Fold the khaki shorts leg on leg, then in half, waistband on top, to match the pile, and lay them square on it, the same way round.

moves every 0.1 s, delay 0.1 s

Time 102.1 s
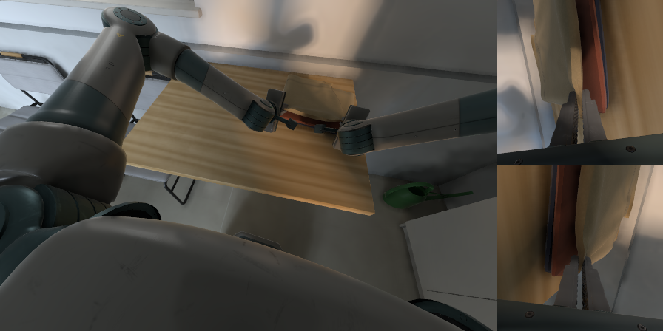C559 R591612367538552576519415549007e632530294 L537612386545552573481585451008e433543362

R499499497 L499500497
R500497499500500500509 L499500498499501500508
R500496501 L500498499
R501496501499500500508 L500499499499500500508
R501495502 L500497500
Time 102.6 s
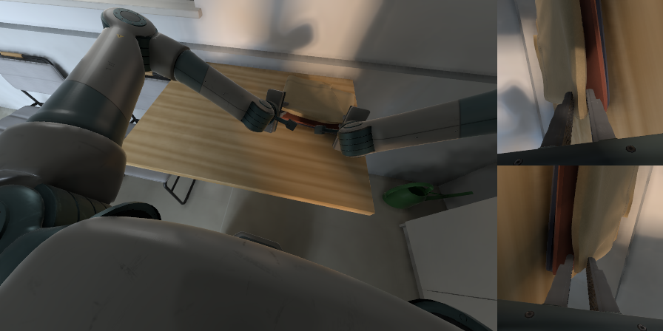C559 R591612367538552576519415549022e633530294 L537611386545551573481586452021e432544362

R501496502499500500507 L500498500499500501508
R501495502 L500497501e500492500
R501496502 L500499500
R500496501 L499498500
R499497498 L499499498
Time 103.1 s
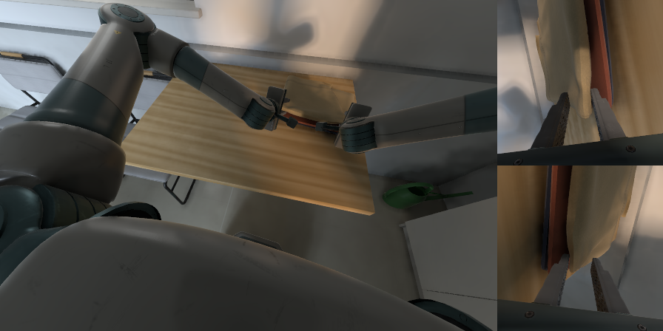C559 R592610368538553576519415550036e633528294 L537610387545552573481585451035e433541362

R498497495 L498498496
R497497492e498497501 L497498492
R496496490 L496497489
R496495488 L496496487
R496495486 L495494486
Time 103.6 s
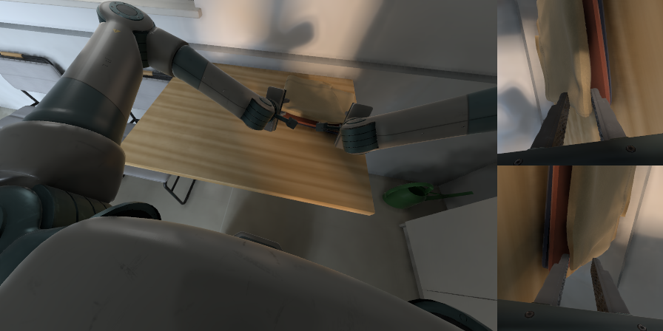C559 R591609366538553576519415550036e633527294 L536609385545552573481585451035e432541362

R495494485 L495494485
R495495484 L495494484499500500500
R494494483499500500500 L495494484498500500500
R495492483496500501500 L494493483496500501500e500489499
R494490483494500502500 L494490483494500502500
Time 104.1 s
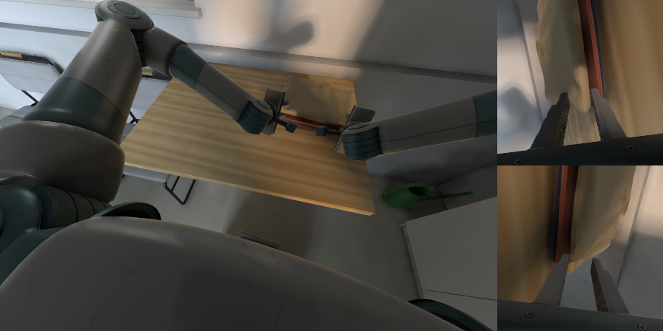C559 R589607360538553576519415550036e633526293 L534607379545553572481585450035e432541362

R495487483493500502500 L494487483493500502500
R494485483493500502500e500479492 L495484483493500502500
R495482485493500502500 L495483484493500502500
R495482486494500502500 L496482486494500502500
R496482488495501502500 L496482488495500502500
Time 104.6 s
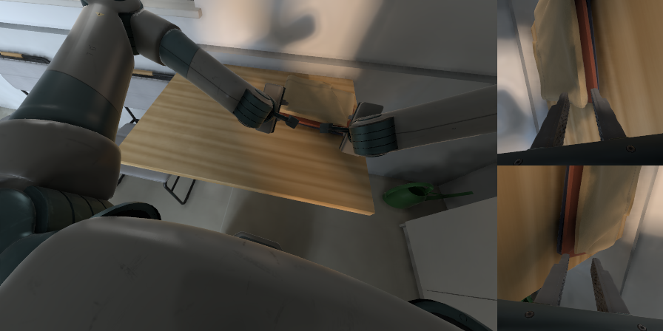C559 R587602353536561570521421558036e634519290 L532602372544560567479579443035e431533361

R496484489496500501500 L497484489496500502500
R497487492496500501500 L498487492497500501500
R498490494 L498490494497500501500
hold
hold
